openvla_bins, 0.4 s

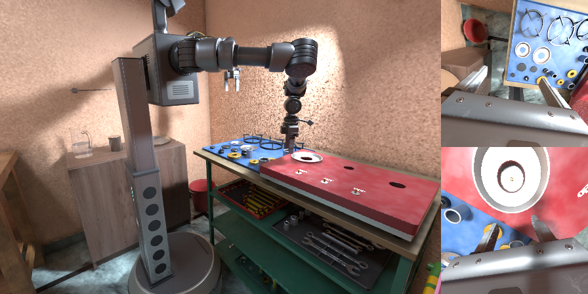R 336 9 995, 3 95 30, -10 30 -95, 69. L 77 -401 1418, 2 95 30, 56 23 -79, 110. Base. Camera 436, -2 -95 -30

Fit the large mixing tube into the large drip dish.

58 129 147 128 128 128 169 128 128 128 128 128 128 255 128 128 128
